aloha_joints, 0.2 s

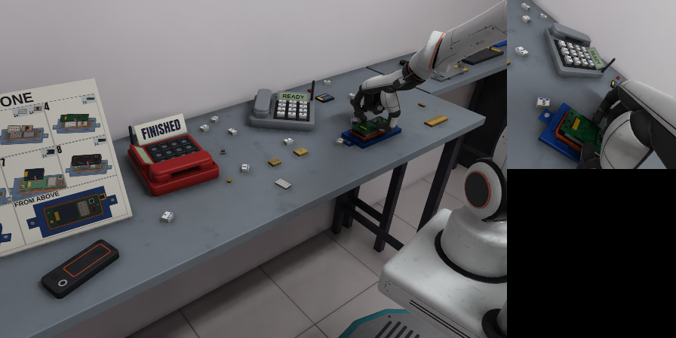R joints 36 -12 136 30 29 -65, 461 -199 28, 0 -2 -100, 99 -16 1, 23, tips 24 36 155, 24 98 156, 9 63 96, -14 59 85, -31 57 77. Torso joints 385. Base. Camera -55 822 616, 57 -59 -56, -71 -71 2
[0.628, -0.201, 2.377, 0.522, 0.509, -1.126, 0.17, 0.024, 0.036, 0.155, 0.024, 0.098, 0.156, 0.009, 0.063, 0.096, -0.014, 0.059, 0.085, -0.031, 0.057, 0.077, 0.385, 0.000, 0.000, 0.000]

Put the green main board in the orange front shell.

[0.624, -0.201, 2.388, 0.524, 0.488, -1.124, 0.06, 0.024, 0.041, 0.153, 0.025, 0.093, 0.155, 0.009, 0.063, 0.096, -0.014, 0.059, 0.085, -0.030, 0.057, 0.077, 0.385, 0.000, 0.000, 0.000]
